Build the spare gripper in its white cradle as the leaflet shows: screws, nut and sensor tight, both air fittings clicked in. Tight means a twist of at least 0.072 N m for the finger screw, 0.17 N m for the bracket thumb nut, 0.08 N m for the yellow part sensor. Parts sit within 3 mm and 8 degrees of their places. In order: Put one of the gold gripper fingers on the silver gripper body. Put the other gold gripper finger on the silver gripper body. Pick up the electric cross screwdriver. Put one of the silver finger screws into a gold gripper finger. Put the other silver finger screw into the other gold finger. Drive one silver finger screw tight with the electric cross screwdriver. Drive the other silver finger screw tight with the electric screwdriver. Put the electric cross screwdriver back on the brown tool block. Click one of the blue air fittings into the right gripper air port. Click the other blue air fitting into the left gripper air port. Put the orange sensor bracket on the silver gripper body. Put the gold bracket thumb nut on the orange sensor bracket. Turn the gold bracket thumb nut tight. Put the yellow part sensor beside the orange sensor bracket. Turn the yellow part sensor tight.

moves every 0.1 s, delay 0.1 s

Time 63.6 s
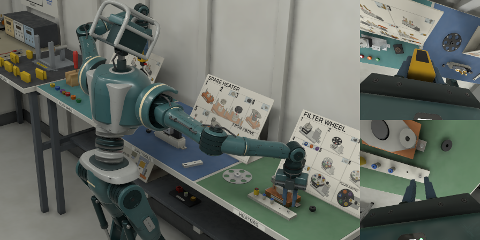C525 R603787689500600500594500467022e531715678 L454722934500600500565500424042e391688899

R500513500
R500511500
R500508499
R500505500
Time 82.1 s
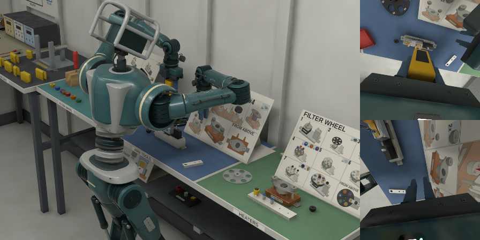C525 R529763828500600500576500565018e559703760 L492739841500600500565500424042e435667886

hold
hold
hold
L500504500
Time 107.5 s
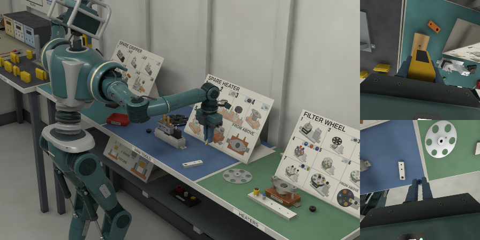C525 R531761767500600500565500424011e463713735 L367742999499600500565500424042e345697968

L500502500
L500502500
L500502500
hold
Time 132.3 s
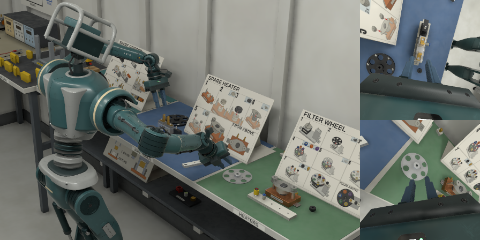C525 R553775739554571546584450478025e479707660 L481760853521594475423500436030e397696887

R533500458516521514500e496498498
R533500459516521514500e499504499
R532501460516521514500e502509500
R529503464515519512500
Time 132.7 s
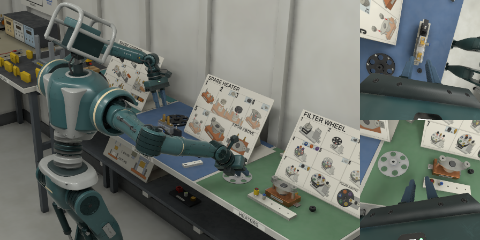C525 R568775720554571546579477443025e479708660 L481760853521594475423500436030e397696887

R524507470513516510500
R517514479509511507500
R510518487505507504500
R505518494502504502500
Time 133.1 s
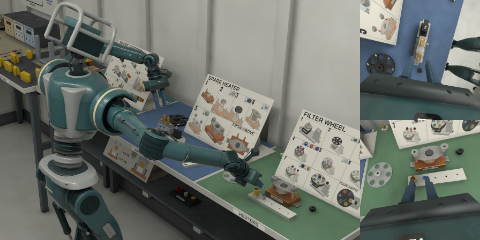C525 R578780708554570546566499425025e483711662 L481760853521594475423500436030e397696887

R502514498
R500508500
hold
hold
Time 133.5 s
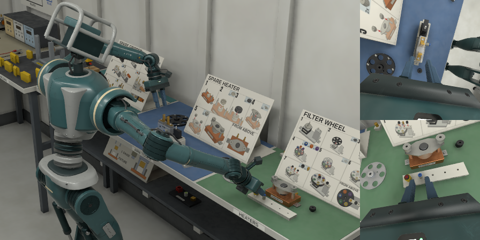C525 R578784707554570546565499424025e484712662 L481760853521594475423500436030e397696887

hold
R501502501
R503504503
R505507505
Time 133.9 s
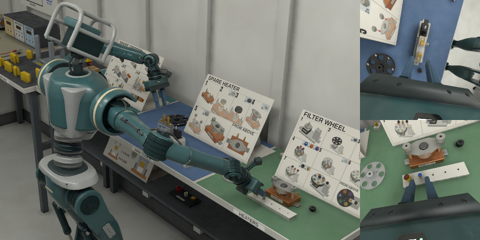C525 R579785708554570546565499424025e485712663 L481760853521594475423500436030e397696887

R506510506
R508511506
R508510506
R507509506
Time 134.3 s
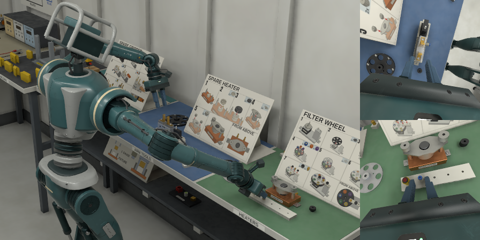C525 R582789711554570546565500424025e490714666 L481760853521594475423500436030e397696887

R506508505
R505506503
R503504503
hold
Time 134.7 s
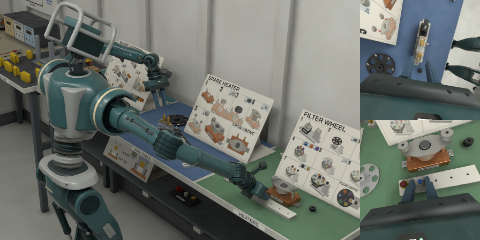C525 R584792712554570546565499424025e493715669 L481760853521594475423500436030e397696887

hold
R500500500500500500475
hold
hold
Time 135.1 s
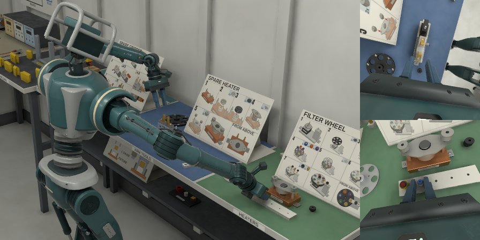C525 R584792712554570546565499424012e493715669 L481760853521594475423500436030e397696887

hold
hold
hold
R500498500 L500502499
R500495500 L501503499
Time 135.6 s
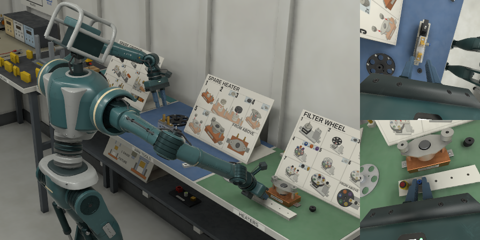C525 R584792712554570546565499424012e493714669 L481761853521594475423500436030e398696887

R499492500 L501504499
R499489500 L501504499499500500500
R500484499
R500481499
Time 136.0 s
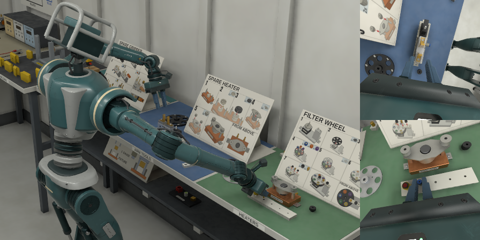C525 R584786712554570546565499424012e491714667 L481762853521594474423500436030e398697887

R500479499
R500478500
R500478501
R500478500500499500500
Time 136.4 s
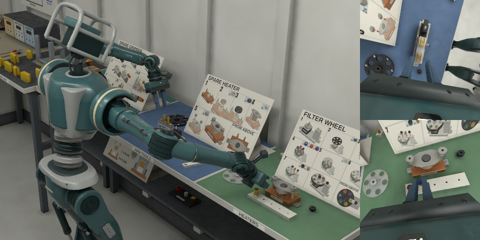C525 R584776712554570546565499424012e488712665 L481762853521594474423500436030e398697887

R497480503499498499500
R494481508497497498500
R487486516494493495500e492500494
R479491524491488492500
